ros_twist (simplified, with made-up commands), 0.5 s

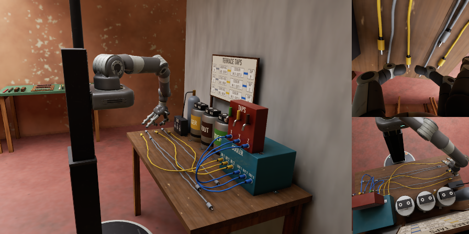R 509 528 75, -13 13 -98, -97 -21 10, 19, tips 0 -22 157, 30 125 157, 0 20 160, -30 125 157. Base. Camera -150 -1258 696, 40 87 -28, 91 -41 2

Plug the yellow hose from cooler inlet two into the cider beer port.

twist: {linear: {x: 0.000, y: -0.004, z: -0.091}, angular: {x: -0.02, y: -0.06, z: 0.05}}
gripper: {position: 0.019}
thumb: {thumb_x: 0.000, thumb_y: 0.000, thumb_z: 0.000}
index: {index_x: 0.000, index_y: 0.000, index_z: 0.000}
middle: {middle_x: 0.000, middle_y: 0.000, middle_z: 0.000}
ring: {ring_x: 0.000, ring_y: 0.000, ring_z: 0.000}
cmd_vel: {linear: {x: 0.000, y: 0.000}, angular: {z: 0.000}}
